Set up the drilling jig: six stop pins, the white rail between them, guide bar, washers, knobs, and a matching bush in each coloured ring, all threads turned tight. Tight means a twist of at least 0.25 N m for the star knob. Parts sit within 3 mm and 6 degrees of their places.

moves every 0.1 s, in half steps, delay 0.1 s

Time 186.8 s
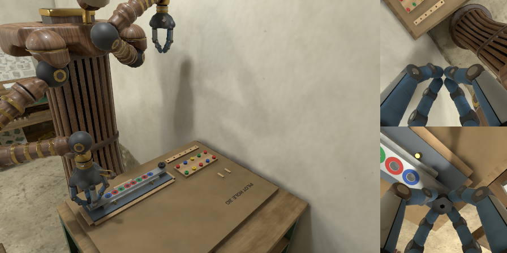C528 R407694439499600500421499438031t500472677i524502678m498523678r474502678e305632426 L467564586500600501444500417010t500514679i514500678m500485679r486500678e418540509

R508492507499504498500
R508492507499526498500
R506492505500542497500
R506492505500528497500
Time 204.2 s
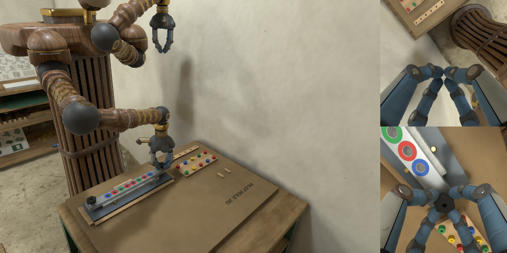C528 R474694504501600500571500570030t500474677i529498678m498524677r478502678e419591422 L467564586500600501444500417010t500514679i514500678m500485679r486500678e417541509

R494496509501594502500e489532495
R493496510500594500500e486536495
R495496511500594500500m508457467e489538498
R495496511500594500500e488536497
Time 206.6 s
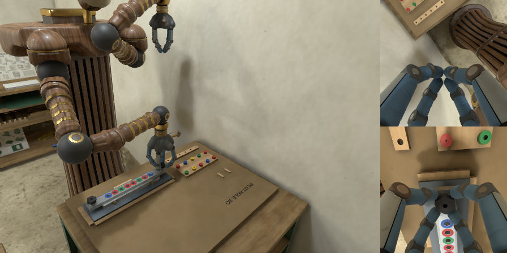C528 R473694505500600500504500400039t500471677i532498679m496530679r474502678e410617423 L467564586500600501444500417010t500514679i514500678m500485679r486500678e417541509

R500498503500404500500i502501500m505507499r490498500
R500498503500402500500t500497501i501501500m502505500r493498501e512454493
R498498504500402500500t500498501m500502501
R500498503500402500500e512460496
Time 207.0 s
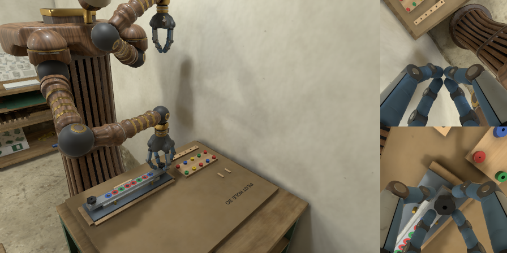C528 R474693505500600500564499424049t500467678i535499679m501535678r465500678e413609422 L467564586500600501444500417010t500514679i514500678m500485679r486500678e417541509

R500498503501404502500
R500498503500404500500e512462499
R500498503500404500500
R500498503500406500500e511468502
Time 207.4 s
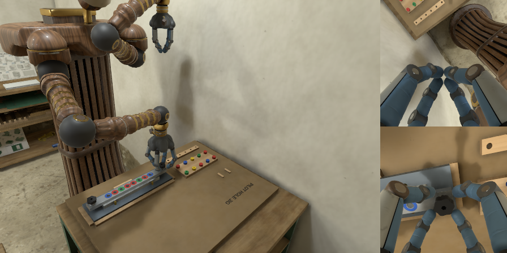C528 R473693505500600500600500498050t500466679i535499679m500535679r465500679e416599422 L467564586500600501444500417010t500514679i514500678m500485679r486500678e417541509

R500498503500408500500
R500498503500408500500e514466505
R500498503500408500500
R498498501498408501500
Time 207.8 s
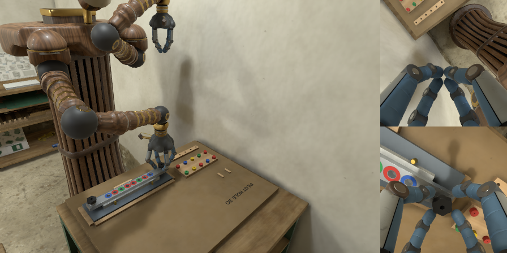C528 R473693505500600500576499565050t500466679i535499679m500535679r465500679e419591422 L467564586500600501444500417010t500514679i514500678m500485679r486500678e417541509

R500498503498408501500e511474505
R500498503500408500500e512468506
R500500503500408500500
R500498503500408500500e509476506
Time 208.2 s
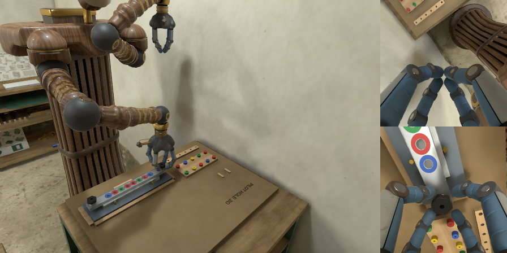C528 R473693505500600500524500597050t500466679i535499679m500535679r465500679e421586423 L467565586500600501444500417010t500514679i514500678m500485679r486500678e417541509

R500498503500408500500
R498498501500408500500e508478507
R500500503500408500500
R500498503499408498500e508480507
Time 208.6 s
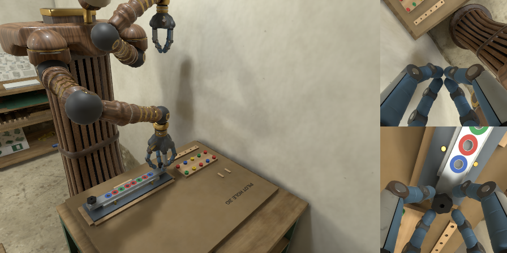C528 R473693505500600500446500584050t500466679i535499679m500535679r465500679e423580425 L467564586500600501444500417010t500514679i514500678m500485679r486500678e417541509

R500498503500408500500e510476507
R498498501500408500500
R500498503500408500500e508480507
R498502504500408500500
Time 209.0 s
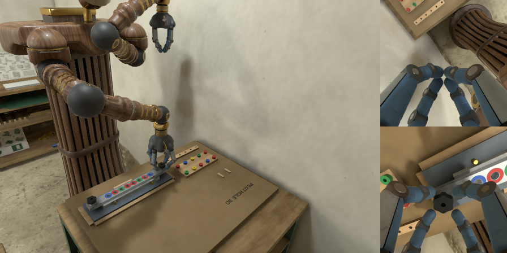C528 R473693505500600500407500536050t500466679i535500679m500535679r465500679e425576426 L467564586500600501444500417010t500514679i514500678m500485679r486500678e417540509

R500496503500408500500e506484508
R498496501500408500500e509476509
R500498503500408500500
R501498502499410498500
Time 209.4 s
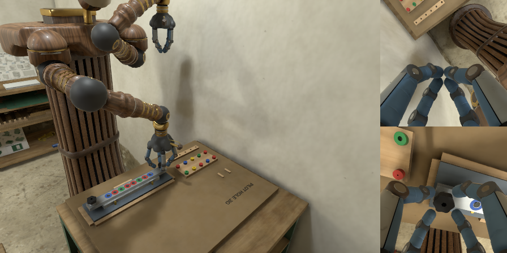C528 R473693505500600500410500457050t500466679i535500679m500535679r465500679e427570428 L467564586500600501444500417010t500514679i514500678m500485679r486500678e417540509

R498502501500434500500e504490505
R500498503500472500500
R500498503500494500500
hold
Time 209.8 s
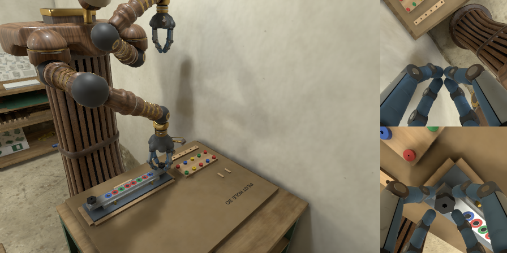C528 R473693505500600500427500432050t500466679i535500679m500535679r465500679e428568429 L467564586500600501444500417010t500514679i514500678m500485679r486500678e417541509

hold
Rt500504500i495500500m500496500r505500500
R498498501
R498498501500502500500t500504500i495500500m500496500r505500500
R498498501500504500500t500504500i495500500m500495500r505500500
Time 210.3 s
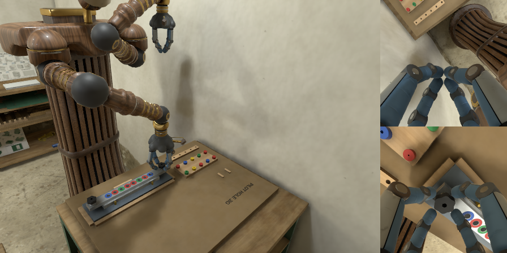C528 R473693504500600500427500432043t500469679i531499679m500532679r469500679e427569429 L467564586500600501444500417010t500514679i514500678m500485679r486500678e417541509

R498498501500506500500t500504500i495501500r505500500
R498498504500508500500t500502500i500501500m500495500r505500500
R498500504500508500500t500499500m500495500r505500500
R497500502500506500500m500495500r506500500
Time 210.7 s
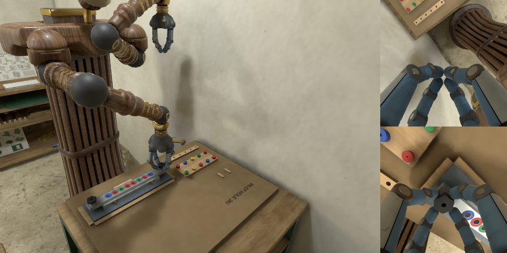C528 R473693504500600500423500436036t500472679i530499680m500528679r474500679e427569429 L467564586500600501444500417010t500514679i514500678m500485679r486500678e417541509

R498500501499530498500t500508496i487501494m500490495r510500495
R500500503499566498500t500521490i469501484m499474485r526500484
R501500502500586500500t500527485i461501477m498467478r534499476e496516495
R500498500500592500500r533498478
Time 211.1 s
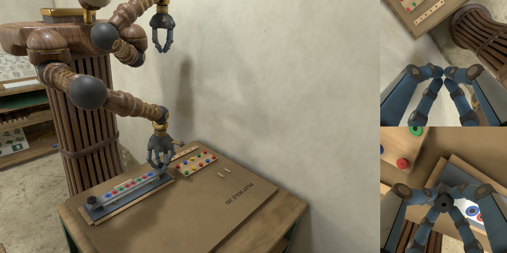C528 R473693505500600500409500458033t500472679i530499679m502525678r477501679e426571428 L467564586500600501444500417010t500514679i514500678m500485679r486500678e417541509

R498498501500594500500t500527484i460500475m499464476r536498475
R497498500500594500500t500530481i457499470m500460471r540498470e494518495
R497498500498594501500t500534478i452499465m500456466r544498465
R497498500498594501500
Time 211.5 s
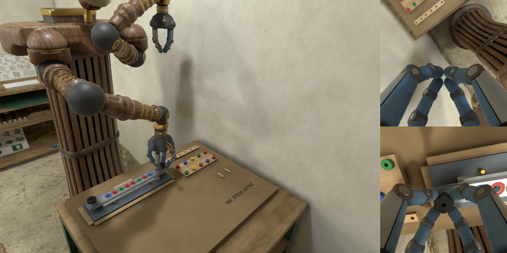C528 R474693505501600500407500536032t500473678i528500679m500524678r477501678e425576426 L467565586500600501444500417010t500514679i514500678m500485679r486500678e417541509

R496498498500594500500e489522491
R494498499500592500500m501457467 Le504504499
R494496499501592502500
R494498499501594502500
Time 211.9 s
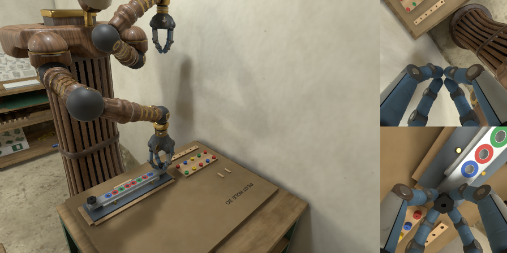C528 R474693505500600500453500589031t500473678i528500679m500524678r477501678e423580425 L467564586500600501444500417010t500514679i514500678m500485679r486500678e417541509

R494498499500594500500
R494498499500594500500e491524494
R493498500500594500500i453497466r544497465
R494498502501592502500
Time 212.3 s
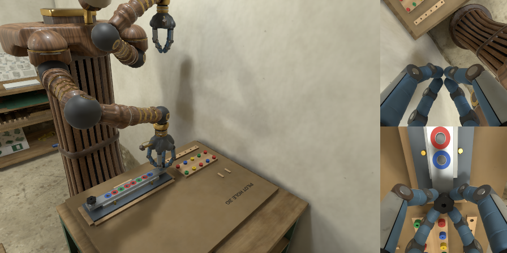C528 R474694504501600500524500597031t500474678i528501678m500525678r477501678e421586423 L467565586500600501444500417010t500514679i514500678m500485679r486500678e417541509

R494498502501592502500e489530495
R492498503500594500500
R492498503500594500500e485532493
R492498503500594500500e485532493
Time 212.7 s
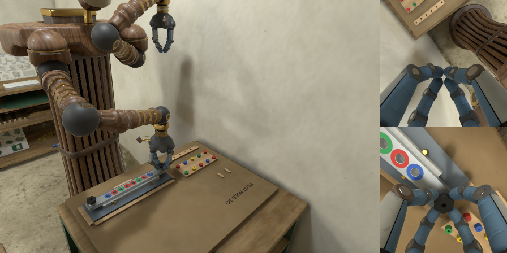C528 R474694504500600500577500564031t500474678i528500678m500525678r477501678e419591422 L467564586500600501444500417010t500514679i514500678m500485679r486500678e417541509

R494498505500594500500e486534495
R494498505500592500500e488534497
R495498506500594500500e489534498
R495498506500596500500e486538498
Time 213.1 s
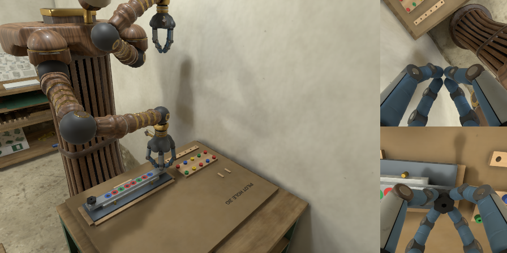C528 R474694504500600500599500489031t500474678i528500679m500525678r477501678e416600421 L467564586500600501444500417010t500514679i514500678m500485679r486500678e417541509

R496498508500598500500t500533478i453497465m502457467r544496465e487540499
R496498508500598500500e486542501
R498498507500578500500e490534503
R498498507500538500500
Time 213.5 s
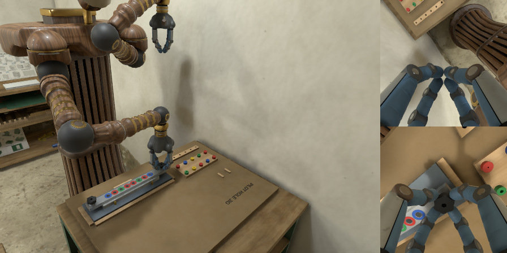C528 R473694504500600500566500425031t500474678i528500679m501525678r477501678e413608421 L467564586500600501444500417010t500514679i514500678m500485679r486500678e417541509

R498496507500510500500
hold
hold
Rr543495465
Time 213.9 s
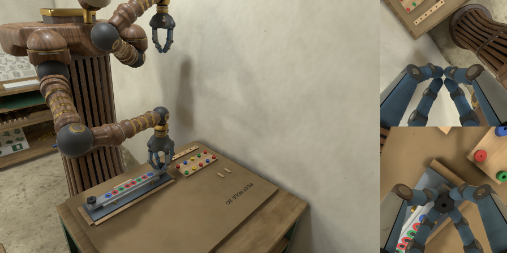C528 R473694504500600500558500419031t500474678i529500679m501525678r477501678e412609421 L467564586500600501444500417010t500514679i514500678m500485679r486500678e417541509

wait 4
R499496508500534500500
R499496508500562500500e494528505
R499496506500544500500m501457468r543494466
hold
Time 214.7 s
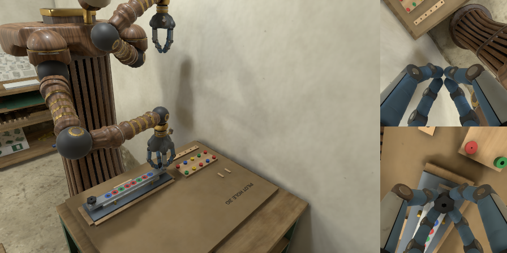C528 R473694504500600500534500406031t500473678i529500679m501525678r477501678e411612422 L467564586500600501444500417010t500514679i514500678m500485679r486500678e417541509

hold
R500496507498536501500
R500496507500566500500e495526506
R499496506500546500500
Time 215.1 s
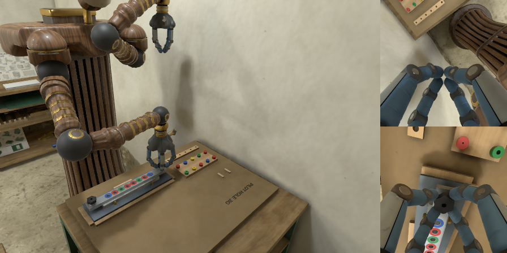C528 R473694504500600500514500401031t500473678i528500678m500525678r477501678e411614422 L467564586500600501444500417010t500514679i514500678m500485679r486500678e417541509

R501496504500516500500
hold
hold
R501496504499534498500
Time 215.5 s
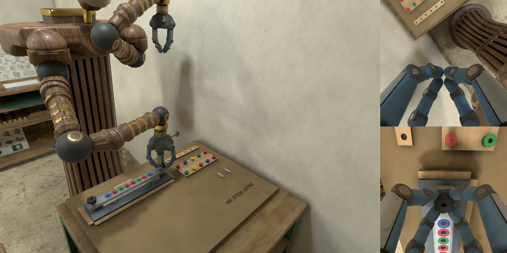C528 R473694504500600500500500400031t500473678i529500679m501524678r477501678e410617422 L467564586500600501444500417010t500514679i514500678m500485679r486500678e417541509

R501496504500562500500
R501496504500544500500m501458469r543493466e498518507
hold
R501496504498502501500
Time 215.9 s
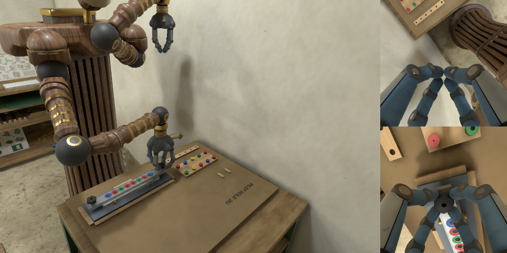C528 R473694504500600500471500404031t500473678i529500679m501524678r477501678e408621423 L467564586500600501444500417010t500514679i514500678m500485679r486500678e417541509

hold
Rt500526484i462498476m501467478r534497476
R501496504500498500500t500509496i486499494m500488494r513498494
R501496504500494500500t500499500i500500501m500501500r500499500
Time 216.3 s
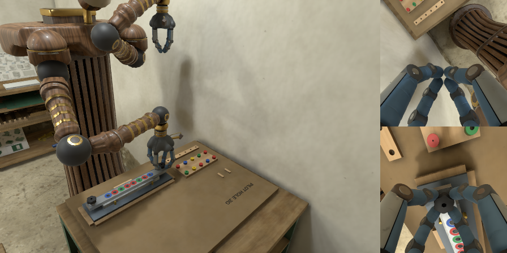C528 R473694504500600500471500404032t500473678i529500679m500525678r477501678e409620423 L467564586500600501444500417010t500514679i514500678m500485679r486500678e417541509

R501498504500494500500t500499500i501500500r499500500
R501498504500494500500t500498499i501499499m500501499r499500499
R500498503500492500500t500498499i502499499m500501499r499500499
R500498503500486500500t500494499i505499499m501506499r494499499
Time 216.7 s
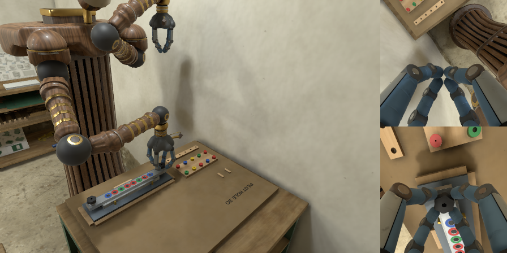C528 R473694504500600500476500403038t500470678i531500679m500528678r474501678e409620423 L467564586500600501444500417010t500514679i514500678m500485679r486500678e417541509

R500498503500456500500t500495501i505500500m500507500r490499500
R500500503500422500500t500497501i503500500m500506501r492499501e514464495
R500500503500408500500
R500498503500408500500i499500500e515454494
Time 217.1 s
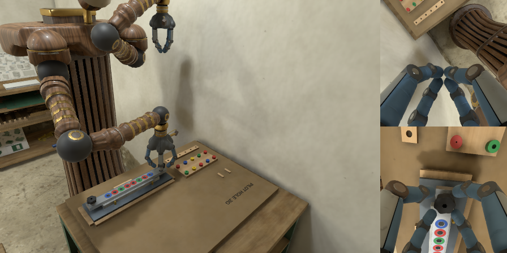C528 R473694504500600500527500404049t500466679i535500679m500535678r466500679e411614422 L467564586500600501444500417010t500514679i514500678m500485679r486500678e417541509

R498498504500408500500
R500496503500408500500e513462498
R498498501500408500500
R500498503500406500500e516460501
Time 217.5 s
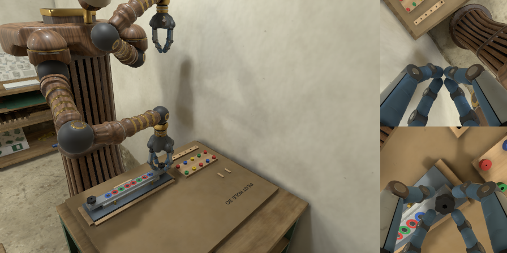C528 R473693504500600500578500438049t500466679i535500679m500535679r465500679e413606421 L467564586500600501444500417010t500514679i514500678m500485679r486500678e417541509

R500500503500406500500
R501498502500408500500e511468502
R500498503500408500500
R498498504500414500500e512468503
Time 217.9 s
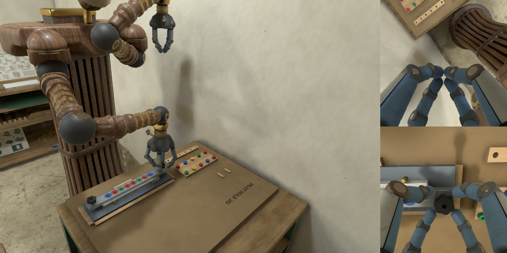C528 R473693504500600500600500506049t500466679i535500679m500535679r465500679e416598421 L467564586500600501444500417010t500514679i514500678m500485679r486500678e417541509

R500498503498448501500
R500498503498482501500
R498498501500498500500
hold
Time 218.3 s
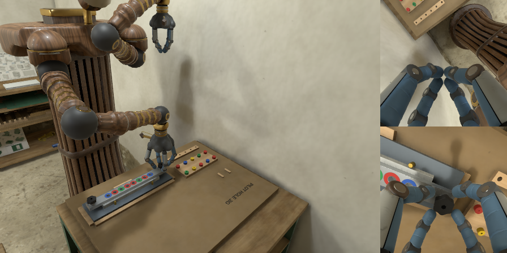C528 R473693504500600500592500539049t500466679i535500679m500535679r465500679e418593422 L467564586500600501444500417010t500514679i514500678m500485679r486500678e417541509

Rt500502500i498500500m500498500r503500500
R502500503t500504500i495500500m500495500r505500500
R507500502t500504500r505500500
R506500501500502500500t500504500i495500500m500495500r505500500
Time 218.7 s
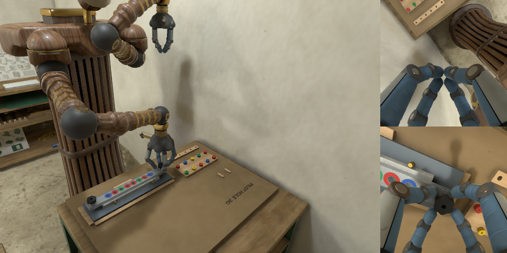C528 R474694504500600500593500538044t500468679i532500679m500532679r468500679e418594422 L467564586500600501444500417010t500514679i514500678m500485679r486500678e417541509

R501500502500506500500t500504500i495500500m500495500r505500500
R500498503500508500500t500499500i495500500m500495500r505500500
R500498503500508500500t500499500i501500500m500495500r502500500
R500500503499506498500t500501499i498500499m500499499r502500499
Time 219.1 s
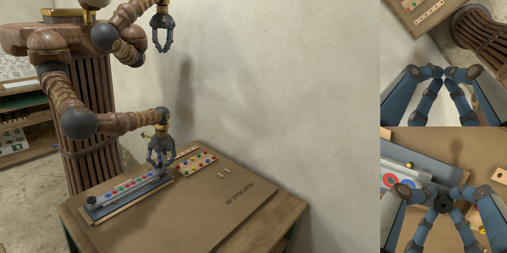C528 R474694504500600501594500533038t500469679i529499680m500527679r472500680e418594422 L467564586500600501444500417010t500514679i514500678m500485679r486500678e417541509

R500500503499510498500t500515494i479501490m500481490r521500489
R500500503500530500500t500525487i465501479m499468479r534500478
R500498503500546500500t500525487i464501478m499466478r536499477e498512501
R500496503500532500500t500523486i465502477
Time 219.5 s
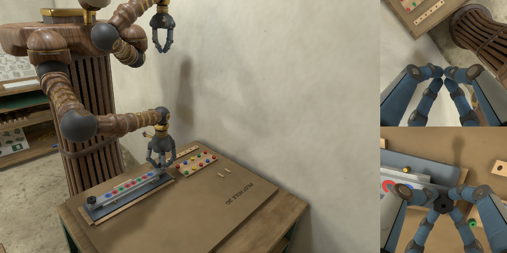C528 R474694504500600500599500512031t500474678i527497678m503524677r476503678e417596422 L467564586500600501444500417010t500514679i514500678m500485679r486500678e417541509

R501496504500512500500t500526484i460504473m495463474r537495474
Rt500529481i456505468m494459470r540494470
Rt500531479i453505464m493456466r543494466
R499496506499506498500m493457467r543494467
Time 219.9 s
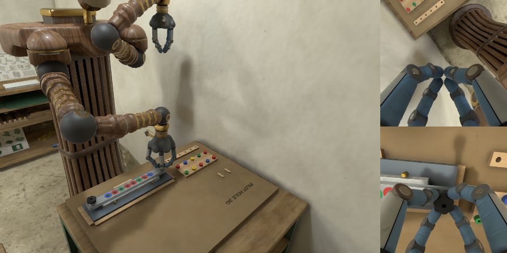C528 R474694504500600500600500508030t500474677i527497678m504524677r477504677e417597422 L467564586500600501444500417010t500514679i514500678m500485679r486500678e417541509

R499496506499534498500i453506465r543493467
R501496504500560500500i453507465m492457467
R501496504500546500500
hold
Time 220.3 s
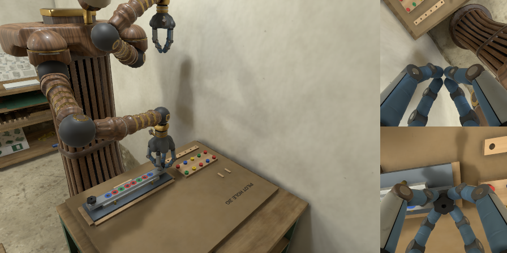C528 R474694504500600500598500478030t500474677i526497678m504524677r477504677e415601421 L467564586500600501444500417010t500514679i514500678m500485679r486500678e417541509

Ri453508464m491457467r543491467
hold
R502496506500508500500
R501496504500534500500e500508503
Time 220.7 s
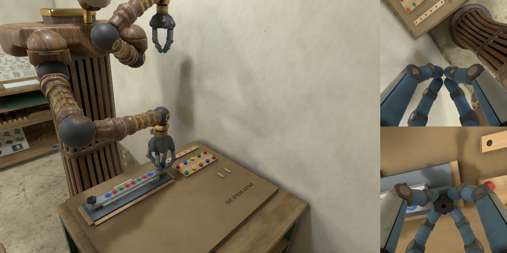C528 R474694504500600500597500475030t500474677i526497678m504524677r476504677e415601421 L467564586500600501444500417010t500514679i514500678m500485679r486500678e417541509

R501496504499558498500t501531480i454509464m491457467r543491467
R502496506499544498500
R502496506500518500500t501531480i454510464m490457467r543490467
hold
